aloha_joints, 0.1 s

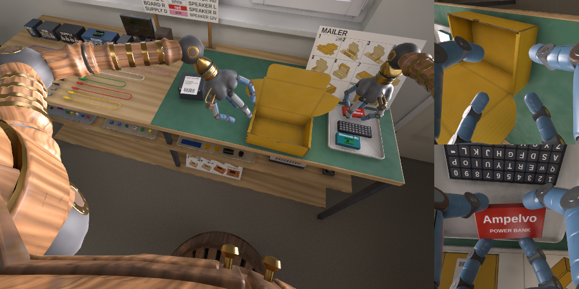R joints 36 79 -98 47 87 -76 -36, 864 -422 808, 0 0 -100, 66 75 0, 68, tips 0 -45 178, 44 -3 178, -3 43 178, -46 3 178. L joints 54 80 -100 109 101 -52 4, 638 68 927, 1 -63 -78, -72 54 -45, 85, tips 0 52 179, 52 0 179, 0 -52 179, -53 0 179. Torso joints 313. Base. Camera 105 18 1542, 50 14 -86, 26 -97 0
[0.934, 1.394, -1.751, 1.911, 1.765, -0.901, 0.065, 0.43, 0.000, 0.052, 0.179, 0.052, 0.000, 0.179, 0.000, -0.052, 0.179, -0.053, 0.000, 0.179, 0.631, 1.372, -1.718, 0.824, 1.520, -1.321, -0.635, 0.35, 0.000, -0.045, 0.178, 0.044, -0.003, 0.178, -0.003, 0.043, 0.178, -0.046, 0.003, 0.178, 0.313, 0.000, 0.000, 0.000]

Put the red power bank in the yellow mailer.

[0.935, 1.394, -1.751, 1.912, 1.765, -0.901, 0.066, 0.44, 0.000, 0.053, 0.179, 0.052, 0.000, 0.179, 0.000, -0.052, 0.179, -0.053, 0.001, 0.179, 0.708, 1.439, -1.727, 1.000, 1.544, -1.362, -0.543, 0.27, 0.000, -0.034, 0.174, 0.027, 0.005, 0.172, 0.004, 0.028, 0.172, -0.027, -0.006, 0.171, 0.313, 0.000, 0.000, 0.000]
